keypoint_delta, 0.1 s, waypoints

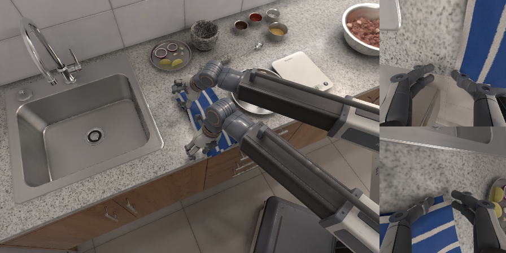R -55 831 573, -47 85 23, -28 -39 88, 33, tips 0 -25 145, 12 24 146, -12 25 146. L 21 834 336, -23 97 -10, 89 25 38, 32, tips 0 25 145, 12 -24 146, -12 -24 146. Camera 858, -1 88 47, 100 1 0

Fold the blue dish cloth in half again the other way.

R500502502502501497499497504t500499500i500501500m500501500 L500501501505502501497500497t500504501i500500501m500500500
